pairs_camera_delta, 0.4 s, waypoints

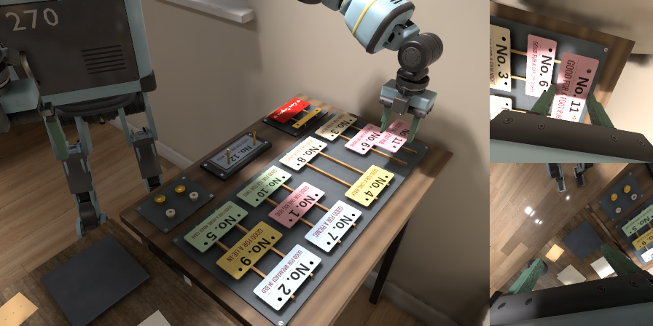R -352 -7 596, 2 77 64, 95 -22 24, 110. L 381 -78 941, 3 76 64, 75 41 -52, 57. Base. Camera 627, -2 -77 -64

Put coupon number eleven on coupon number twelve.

R: position x=+0 y=+0 z=+0 | L: position x=-163 y=-10 z=-4 rotation rx=+0.0 ry=-0.2 rz=+0.4 grip=-6 | base forward=+0 left=+0 turn_left=+0.0
